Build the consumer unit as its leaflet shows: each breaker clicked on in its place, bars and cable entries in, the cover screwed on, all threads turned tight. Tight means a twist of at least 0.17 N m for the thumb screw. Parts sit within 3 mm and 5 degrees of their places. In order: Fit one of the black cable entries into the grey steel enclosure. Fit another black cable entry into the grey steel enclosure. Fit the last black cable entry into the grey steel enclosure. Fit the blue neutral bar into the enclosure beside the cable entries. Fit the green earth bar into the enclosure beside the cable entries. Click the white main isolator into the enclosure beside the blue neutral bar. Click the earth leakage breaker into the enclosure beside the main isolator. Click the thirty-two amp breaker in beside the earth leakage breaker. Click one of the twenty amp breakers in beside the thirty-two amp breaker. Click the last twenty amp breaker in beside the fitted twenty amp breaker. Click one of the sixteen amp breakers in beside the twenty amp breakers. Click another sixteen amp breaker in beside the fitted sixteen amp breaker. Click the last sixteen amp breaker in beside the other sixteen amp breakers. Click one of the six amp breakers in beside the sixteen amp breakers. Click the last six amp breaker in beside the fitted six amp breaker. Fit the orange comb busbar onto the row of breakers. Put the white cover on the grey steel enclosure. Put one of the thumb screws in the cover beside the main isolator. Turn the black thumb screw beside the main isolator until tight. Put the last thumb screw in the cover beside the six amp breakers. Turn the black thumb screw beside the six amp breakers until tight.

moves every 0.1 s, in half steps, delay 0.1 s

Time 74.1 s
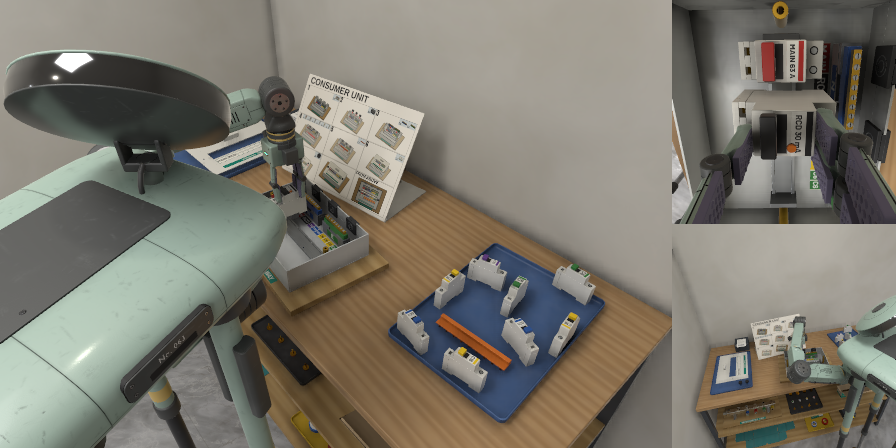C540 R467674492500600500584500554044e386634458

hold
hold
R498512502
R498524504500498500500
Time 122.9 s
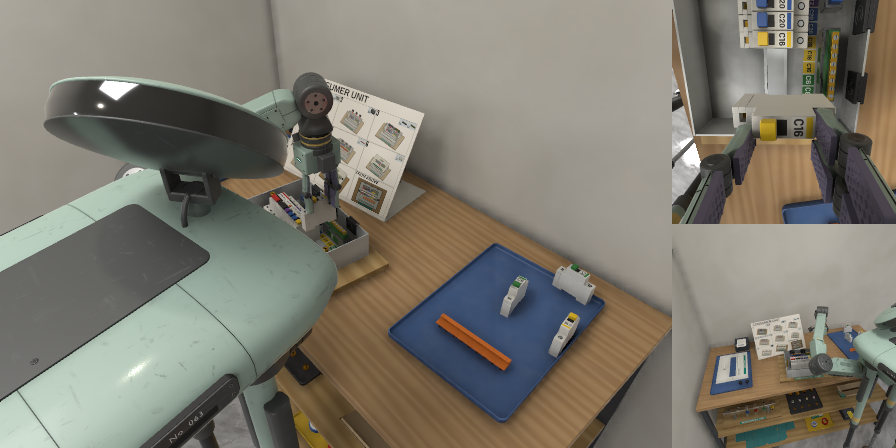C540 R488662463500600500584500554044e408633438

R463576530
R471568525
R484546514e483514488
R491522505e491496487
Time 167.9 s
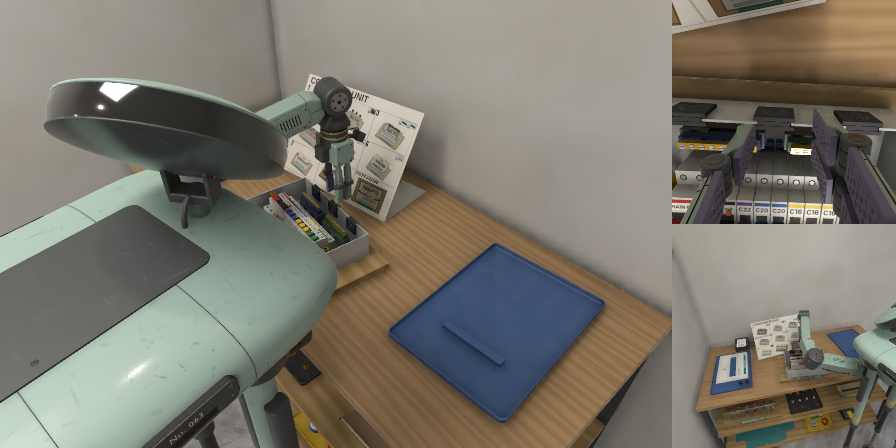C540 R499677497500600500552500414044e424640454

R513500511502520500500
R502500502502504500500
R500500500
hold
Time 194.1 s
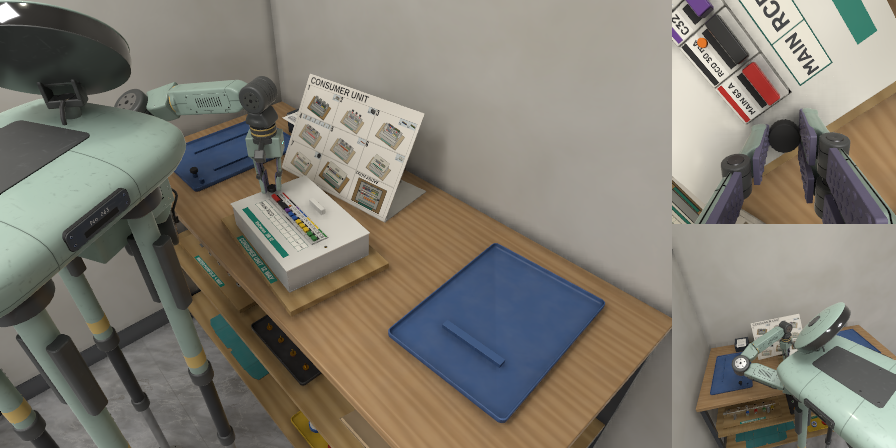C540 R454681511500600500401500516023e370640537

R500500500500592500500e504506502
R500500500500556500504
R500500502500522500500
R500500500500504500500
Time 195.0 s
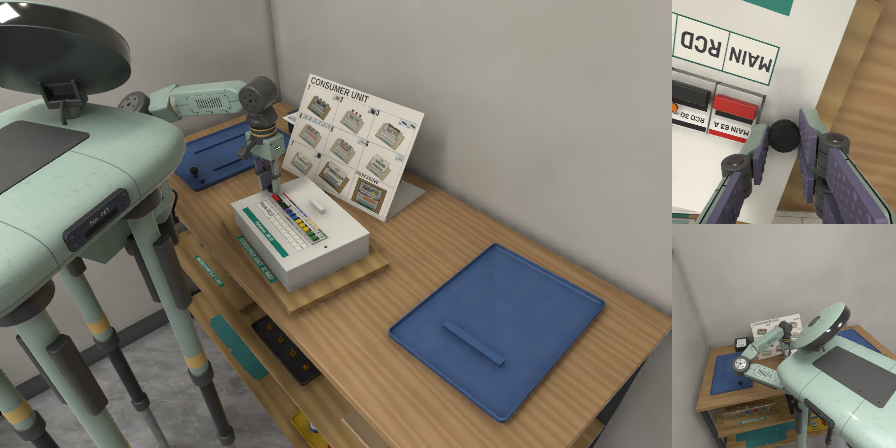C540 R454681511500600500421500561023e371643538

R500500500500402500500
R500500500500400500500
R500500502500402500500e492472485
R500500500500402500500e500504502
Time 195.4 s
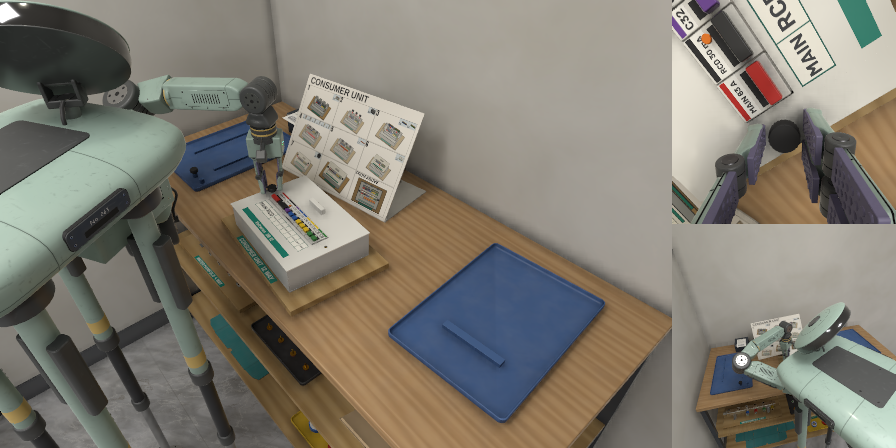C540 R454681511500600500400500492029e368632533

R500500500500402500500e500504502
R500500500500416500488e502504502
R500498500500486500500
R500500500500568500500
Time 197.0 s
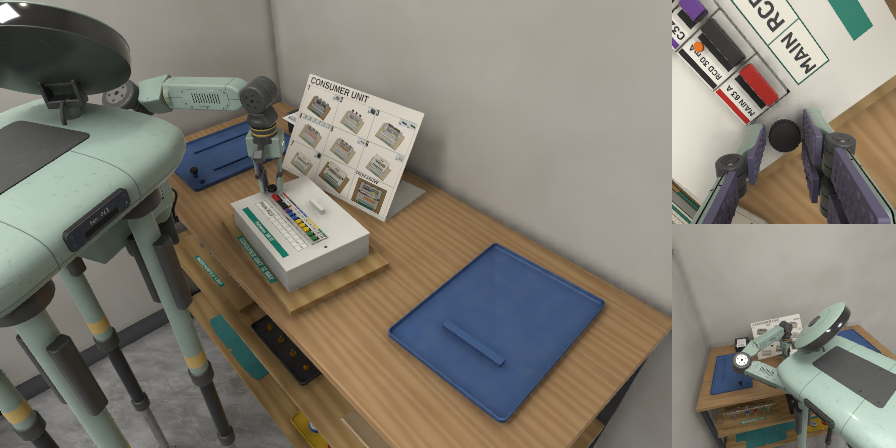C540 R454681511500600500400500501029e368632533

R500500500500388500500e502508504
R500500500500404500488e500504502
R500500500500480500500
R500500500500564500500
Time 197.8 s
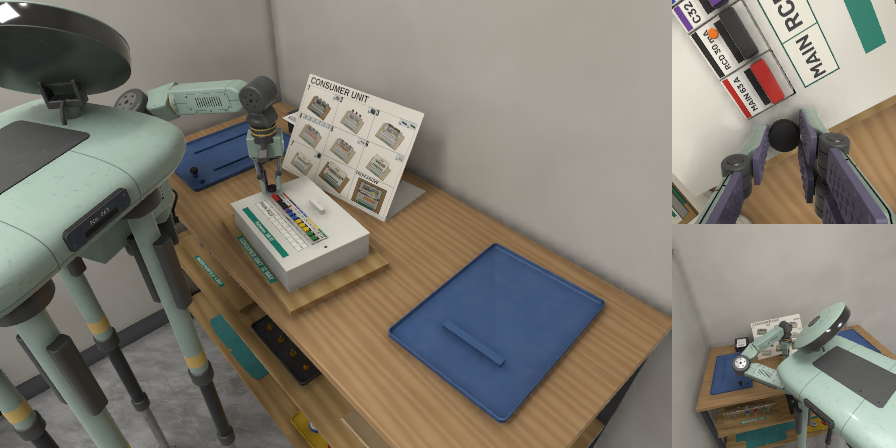C540 R454681511500600500400500506023e370640537

R500500500500610500504e500500500
R500500500500596500510e500500500
R500500500500518500506e491478489
R500500500500434500500
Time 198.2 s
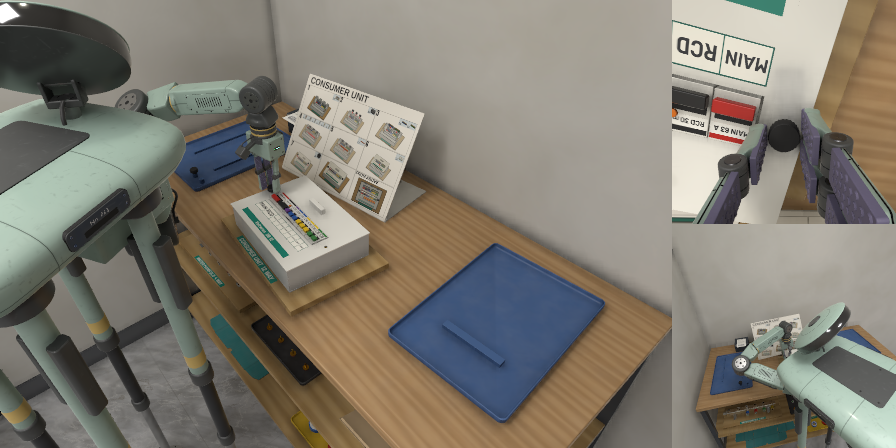C540 R454681511500600500428500569029e371641537

R500500500500396500500
R500500500500392498500e490472485
R500500500500390498500e498500500
R500500500500390500500e500496498
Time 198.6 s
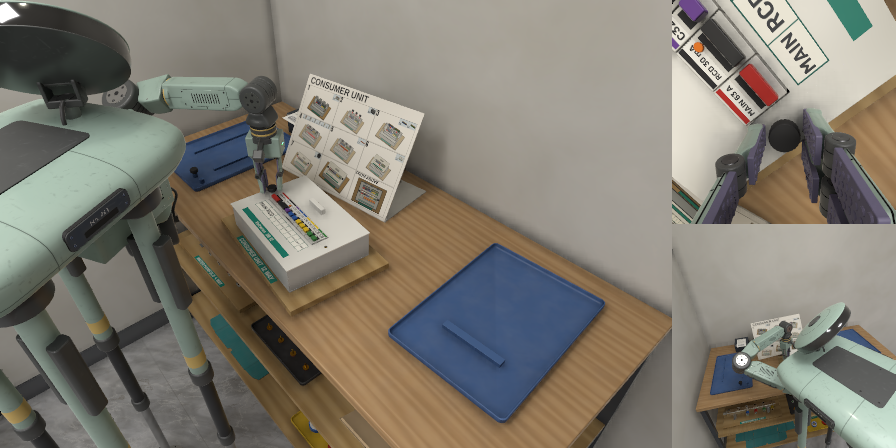C540 R454681511500600500400500501029e368632533

R500500500498388500500e498494496
R500500500500402500488e501510506
R500500502500482500500e512540521
R500500500500566500500
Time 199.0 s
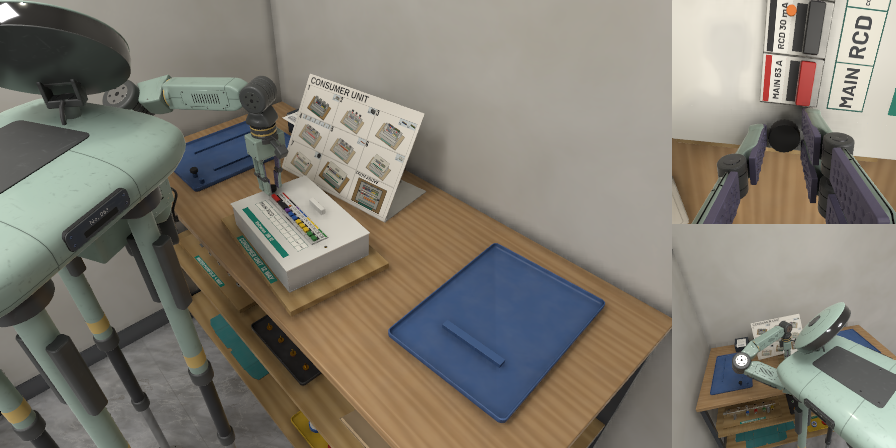C540 R454681511500600500423500436024e368632533

R500500500500604500500e514540520
R500500500500612500500e507514507
R500500500500612500492e502504502
R500500500500610500500e500502500
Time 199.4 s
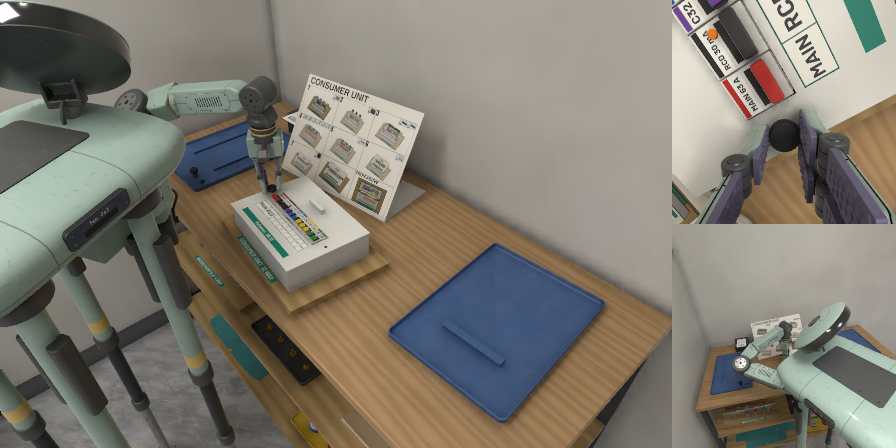C540 R454681511500600500400500506023e370640537

R500500500500612500500e500502500
R500500500500598500510e496492496
R500500500500524500506
R500500500500446500500e484454478
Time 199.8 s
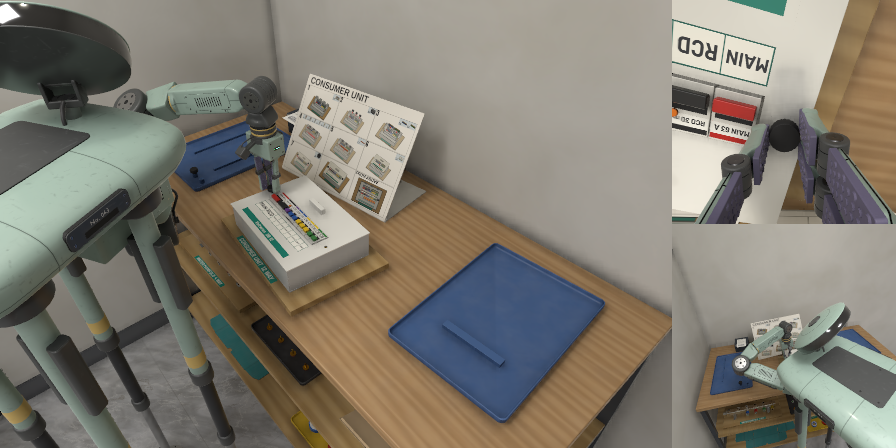C540 R454681511500600500428500569024e370640537

R500500500500408500500e484452476
R500500500500400500500e491476487
R500500500500400500500e498498498
R500500502500400500500e496494496
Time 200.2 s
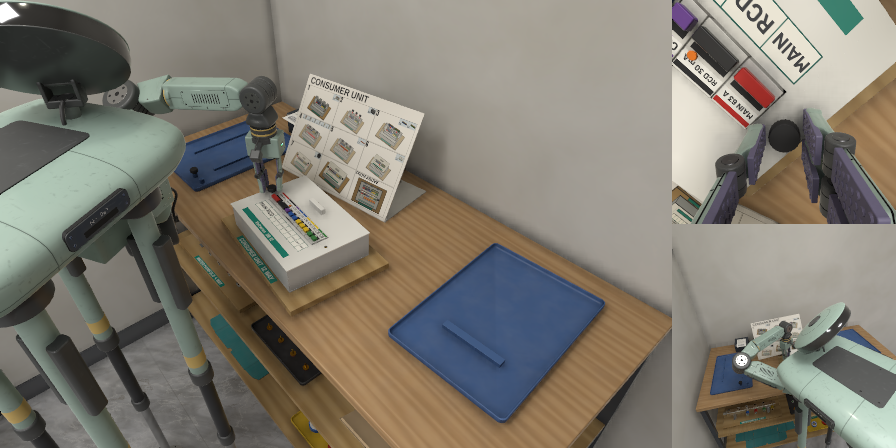C540 R454681511500600500401500510029e368632533

R500500500500400500500e498498500
R500500500500408500500e500502502
R500500500500442500500e502506504
R500500500
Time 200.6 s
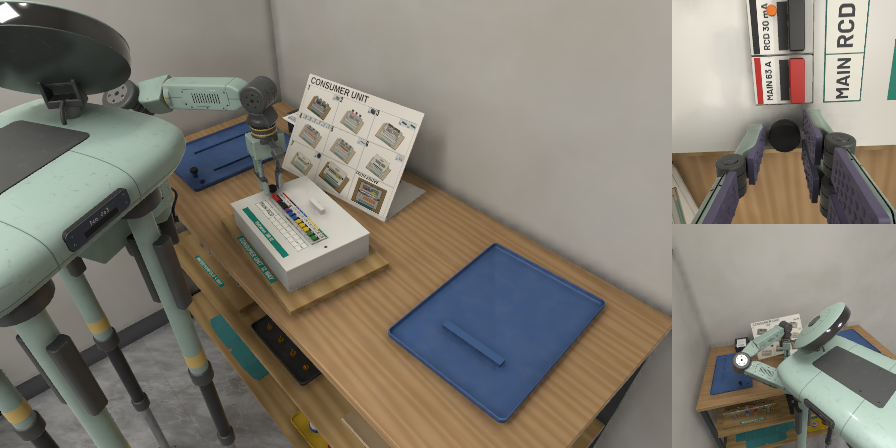C540 R454681511500600500417500444029e368632533

hold
hold
R500500500500542500488
R500500500500584500500
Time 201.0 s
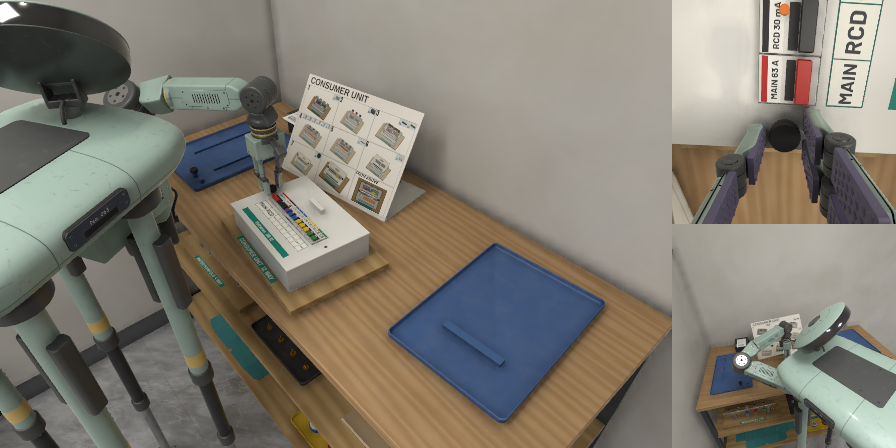C540 R454681511500600500417500444029e368633533

R500500500500598500500e514546522
R500500500500600500500e507520509
R500500500500598500500e500500500
R500500500500598500492e502504502
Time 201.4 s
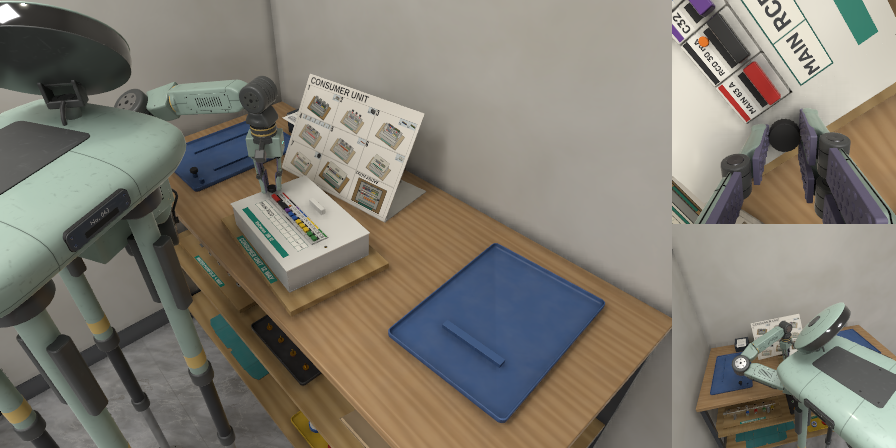C540 R454681511500600500401500515023e370640537

R500500500500598500500e500500500
R500500500500584500510e500500500
R500500500500512500506
R500500500500434500500
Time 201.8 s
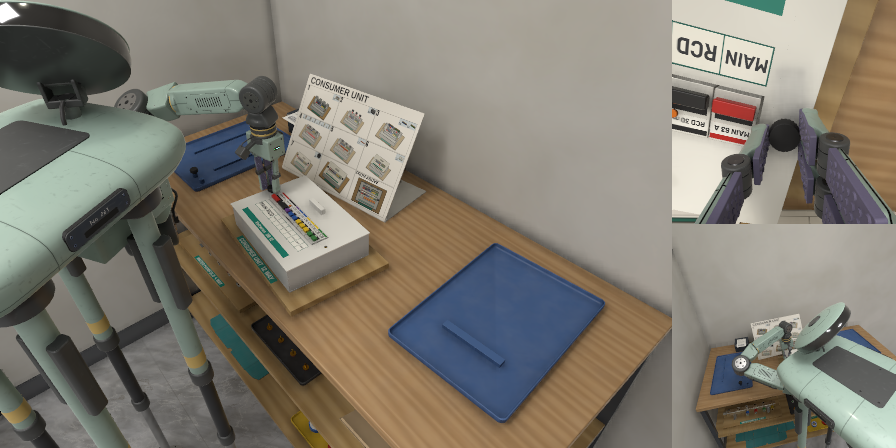C540 R454681511500600500428500569024e370640537

R500500500500396500500
R500500500500388500500e488464481
R500500500500390500500e496492496
R500500500500390500500e496502502
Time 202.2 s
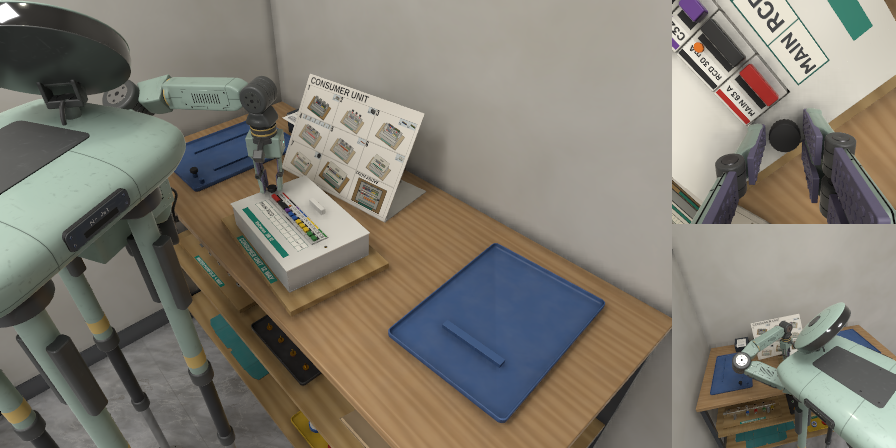C540 R454681511500600500400500501029e368632533

R500500500500388500500e498500500
R500500500500402500488e498496498
R500500500500480500500
R500500500500566500500
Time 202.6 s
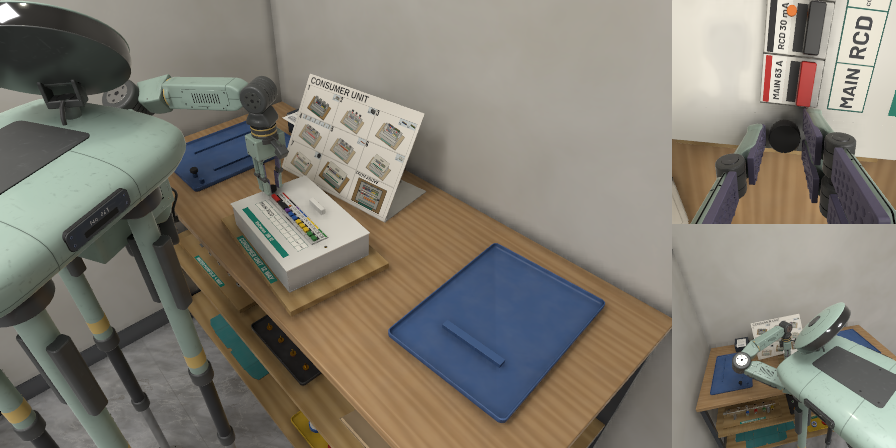C540 R454681511500600500423500436027e368632533

R500500500500604500500
R500500500500612500500e512536517
R500500500500612500500e502510504
R500500500500612500492e500500500
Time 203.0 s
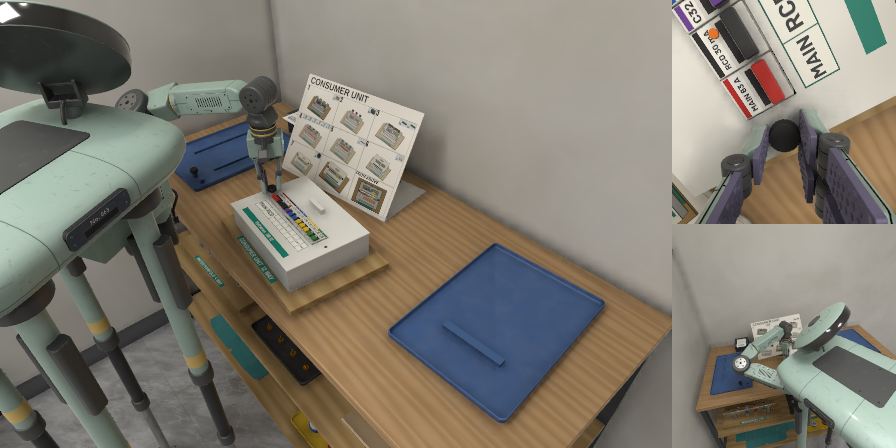C540 R454681511500600500400500506023e371641537

R500500500500610500500e500500500
R500500500500594500510e500500500
R500500500500520500506e491478489
R500500500500436500500
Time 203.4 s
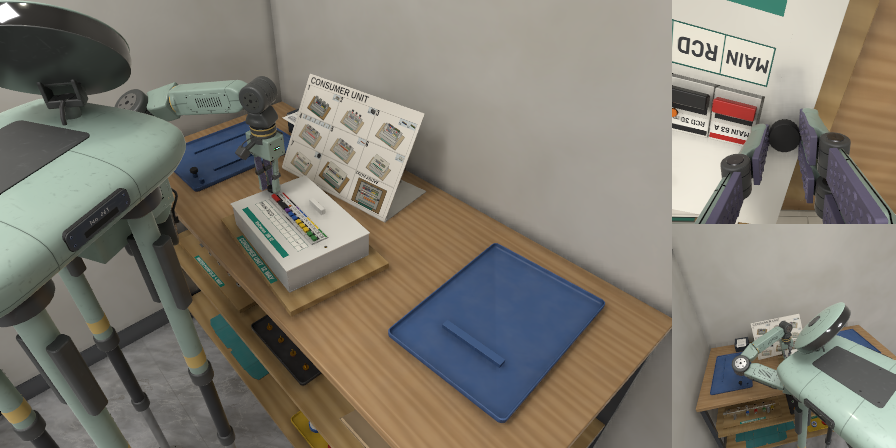C540 R454681511500600500427500568025e371641537

R500500500500398500500
R500500500500390500500e490472485
R500500500500388500500e498498500
R500500500500390500500e498498500
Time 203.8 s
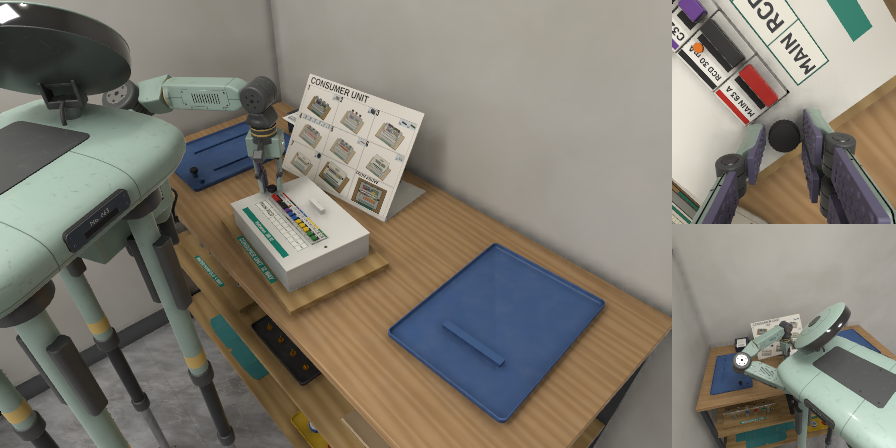C540 R454681511500600500400500501029e368632533

R500500500500388498500e496494496
R500500500500406498488e501512506
R500500502500482500500e512538521
R500500500500564500500
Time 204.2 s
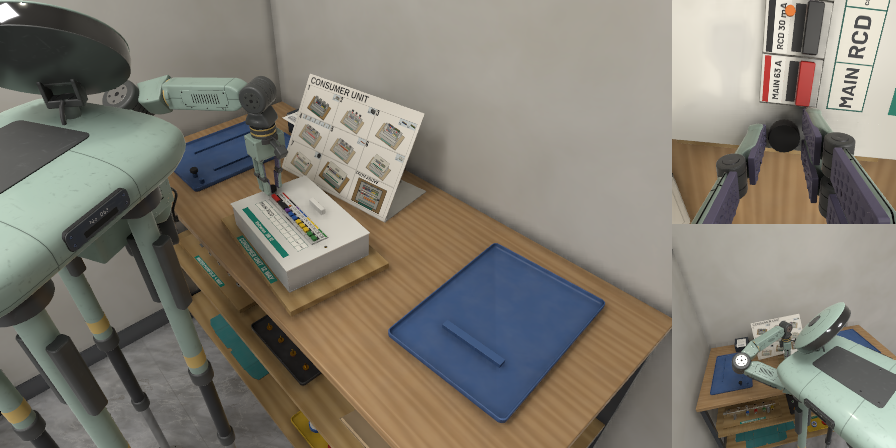C540 R454681511500600500423500436026e368633533

R500500500500604500500e514542520
R500500500500612500500e505520509
R500500500500612500492e502506502
R500500500500610500500e504498498
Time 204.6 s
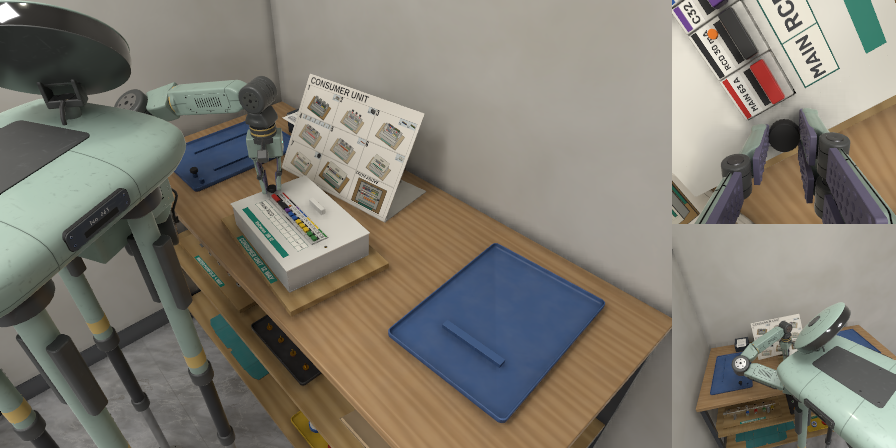C540 R454681511500600500400500506023e370641537

R500500500500610500504e500500500
R500500500500596500510e498490496
R500500500500518500506
R500500500500434500500e485450474
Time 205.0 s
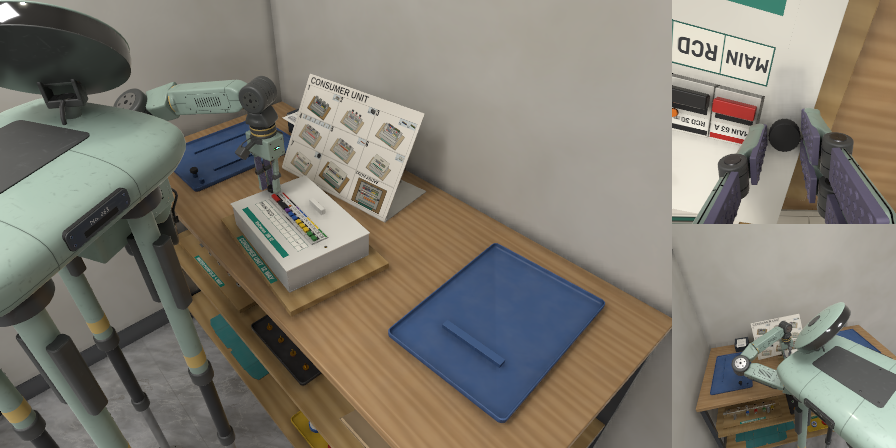C540 R454681511500600500428500569029e370640537

R500500500500396500500e488460479
R500500500500390500500e494472485
R500500500500390500500e499488494
R500500500500390500500e500500500
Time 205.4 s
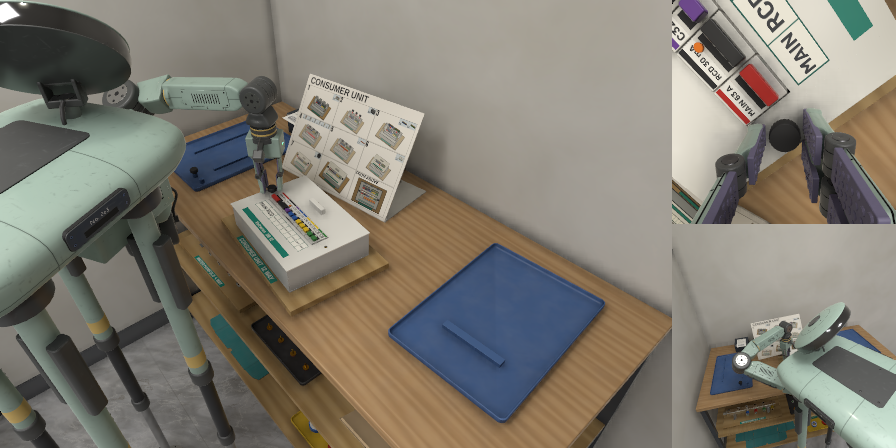C540 R454681511500600500400500500029e368632533

R500500500500390500500e500504502
R500500500500404500488e502508504
R500500500500478500500
R500500500500554500500
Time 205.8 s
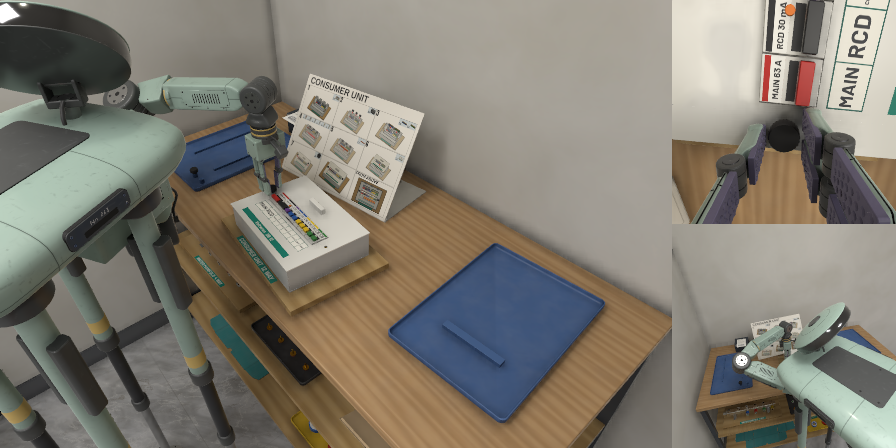C540 R454681511500600500423500436026e368632533

R500500500500594500500
R500500500500600500500e510530515
R500500500498598500492e504510504
R500500500500598500500e500502500
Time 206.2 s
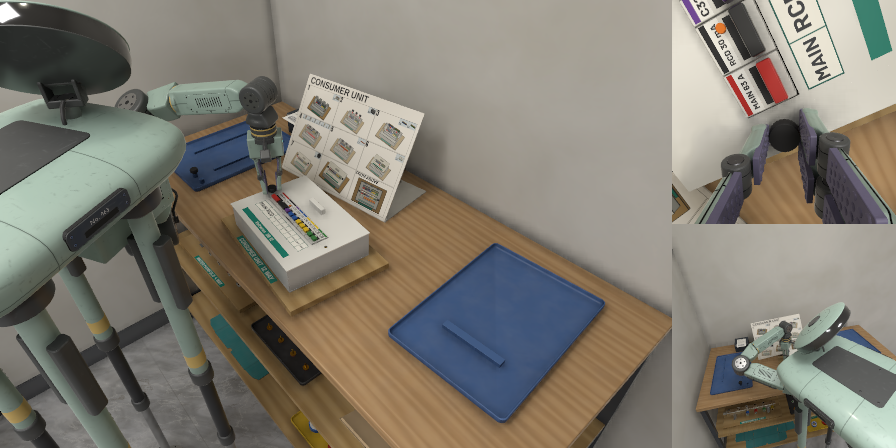C540 R454681511500600500400500497023e371641537

R500500500500600500500e498500500
R500500500500592500504e502500500
R500500500500558500500
hold
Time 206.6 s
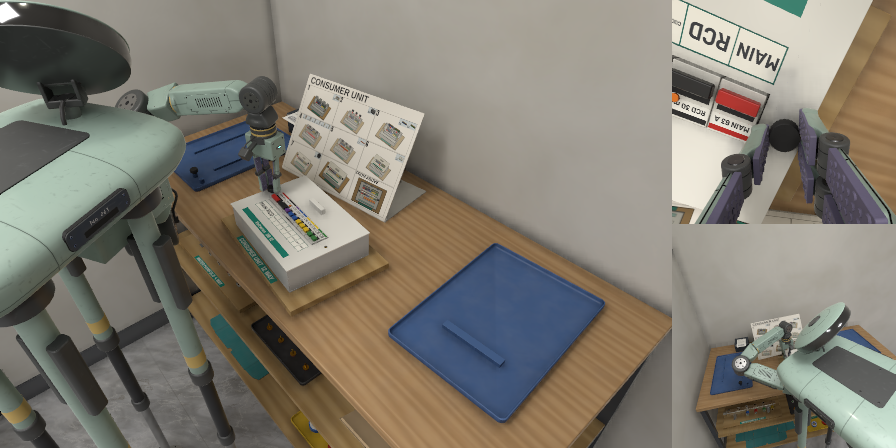C540 R454681511500600500421500561023e371641538

R500500500500504500500
hold
hold
hold
R500500500500458500510
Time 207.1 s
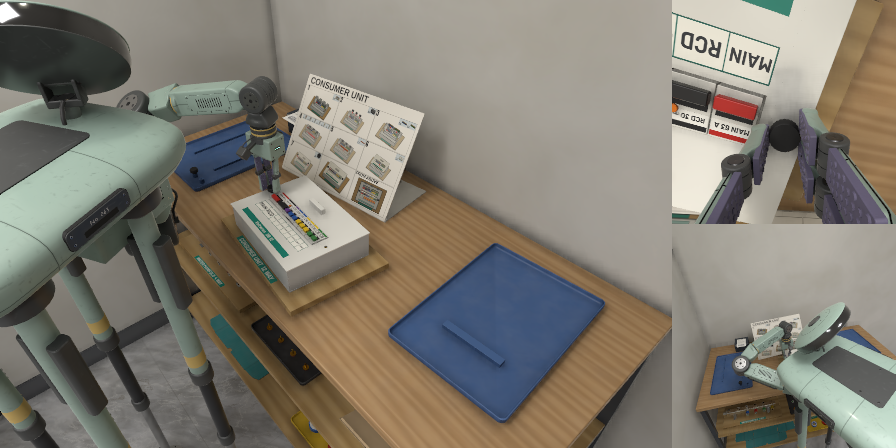C540 R454681511500600500423500564023e371642538

R500500500500416500506
R500500500500402500500e479442470
R500500500500402500500e484462480
R500498500500400500500e495488493
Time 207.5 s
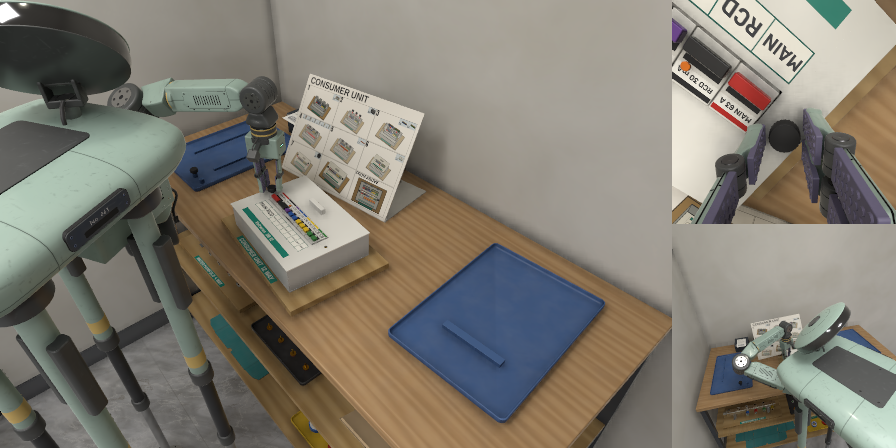C540 R454681511500600500402500521029e368634534

R500500500500400500500e498502502
R500500500500400500500e500504502
R500500500500416500488e498502502
R500500500500490500500
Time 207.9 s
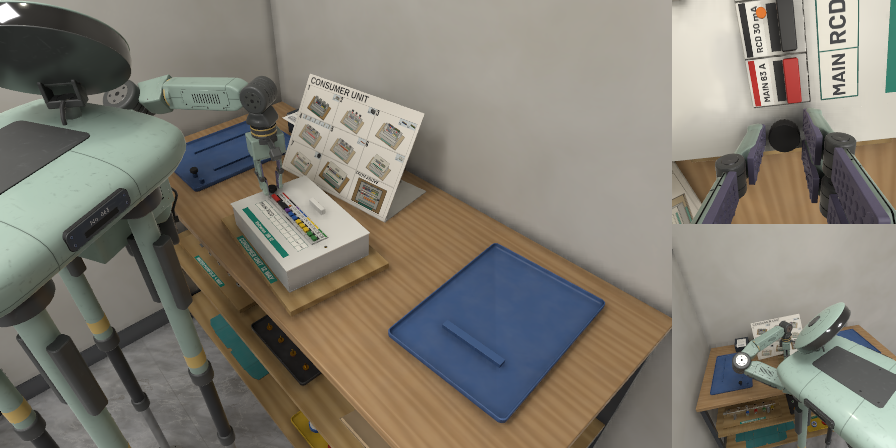C540 R454681511500600500415500448029e368632533

R500500500500566500500
R500502500500604500500e515552526
R500500500500612500500e508532515
R500500500500610500492e502510504
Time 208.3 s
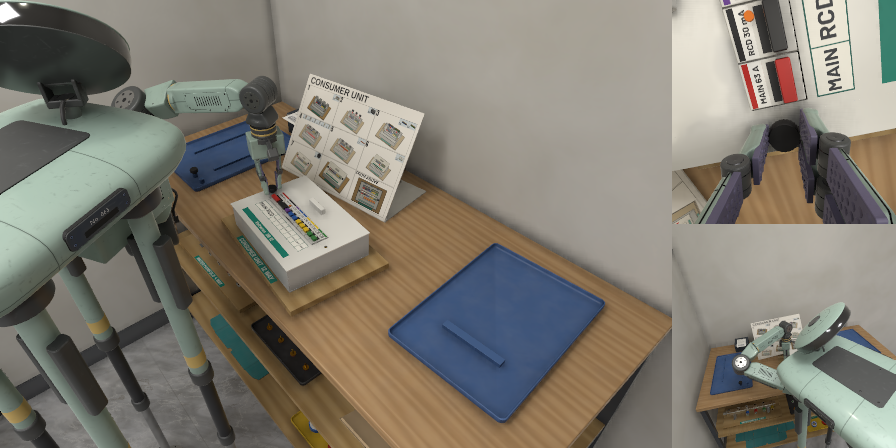C540 R454681511500600500403500475023e370639537

R500500500500612500500e500504502
R500500500500610500500e500500500
R500500500500596500510e500500500
R502500502500520500506e491476489
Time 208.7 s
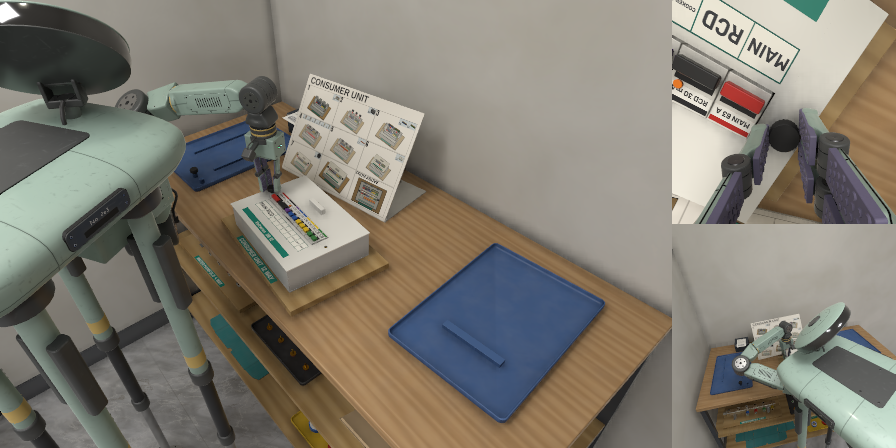C540 R454681511500600500416500554023e371641537

R502500500500436500500
R500500500500396500500
R498500500500392500500e490474485
R498500500500390500500e496500500
